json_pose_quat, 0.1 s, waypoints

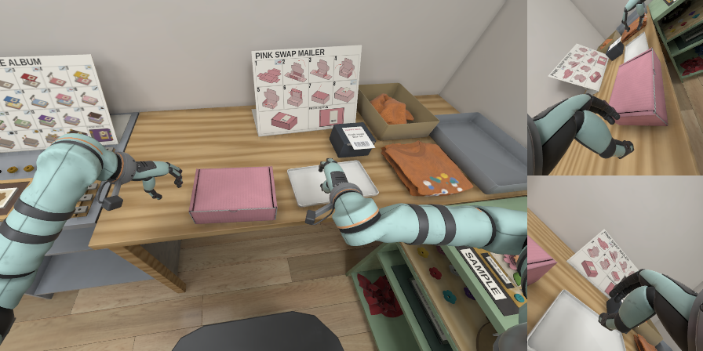R 469 -226 908, 52 -8 -85, 84 -13 53, 30, tips 13 18 104, 17 61 106, 3 60 105. L 482 175 907, 1 -2 -100, -62 78 -2, 40, tips 13 -13 105, 18 -66 105, 4 -66 105. Base. Head -8 43. Camera 147 -12 1349, 62 -10 -78, -14 -99 2
{"right": {"position": [0.469, -0.226, 0.908], "rotation": [0.210, 0.729, 0.626, 0.179], "gripper": 0.030, "thumb": [0.013, 0.018, 0.104], "index": [0.017, 0.061, 0.106], "middle": [0.003, 0.060, 0.105]}, "left": {"position": [0.482, 0.175, 0.907], "rotation": [0.001, -0.328, 0.945, -0.012], "gripper": 0.040, "thumb": [0.013, -0.013, 0.105], "index": [0.018, -0.066, 0.105], "middle": [0.004, -0.066, 0.105]}, "base": [0.000, 0.000, 0.000], "head": [-0.140, 0.753]}

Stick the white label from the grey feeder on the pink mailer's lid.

{"right": {"position": [0.480, -0.298, 0.906], "rotation": [0.242, 0.722, 0.614, 0.207]}, "left": {"position": [0.495, 0.167, 0.911], "rotation": [0.000, -0.322, 0.947, 0.003], "gripper": 0.042, "thumb": [0.012, -0.012, 0.105], "index": [0.017, -0.066, 0.105]}, "head": [-0.129, 0.759]}
